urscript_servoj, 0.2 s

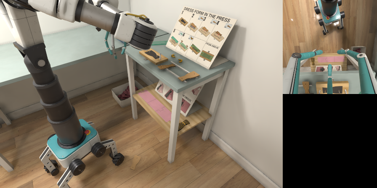R joints 56 45 -73 136 67 -101 42, 398 -119 905, -1 0 -100, 74 67 -1, 60, tips 0 -36 200, 32 18 199, -32 18 200. Torso joints 415. Base. Camera -195 -908 1382, 55 55 -63, 68 -73 -5
servoj([0.9705, 0.7910, -1.2688, 2.3656, 1.1730, -1.7672, 0.7327])
rq_move(167)
set_thumb([0.000, -0.036, 0.200])
set_index([0.032, 0.018, 0.199])
set_middle([-0.032, 0.018, 0.200])
set_torso([0.415])
set_base([0.000, 0.000, 0.0000])

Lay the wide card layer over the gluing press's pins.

servoj([0.9546, 0.7897, -1.2695, 2.3670, 1.1476, -1.7652, 0.7301])
set_thumb([0.000, -0.037, 0.200])
set_index([0.031, 0.018, 0.200])
set_middle([-0.032, 0.019, 0.200])
set_torso([0.390])
set_base([0.000, 0.000, -0.0001])
